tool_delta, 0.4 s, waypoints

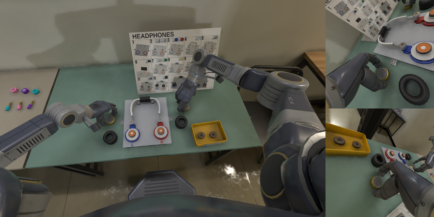R 116 627 382, 0 100 0, -57 0 -82, 52, tips 15 14 125, 24 80 125, 6 80 125, -10 40 66, -21 39 60. L -256 627 307, 0 100 -1, -51 0 -86, 51, tips 15 -13 124, 24 -80 125, 7 -80 125, -10 -40 66, -21 -40 59. Base. Head -5 60. Camera 1455, 0 87 50, 100 0 0

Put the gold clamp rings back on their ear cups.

R501500511500500500501t500500500i500500500m500500500r500500500l500500500 L500500511500500500501t500500500i500500500m500500500r500500500l500500500 E500499
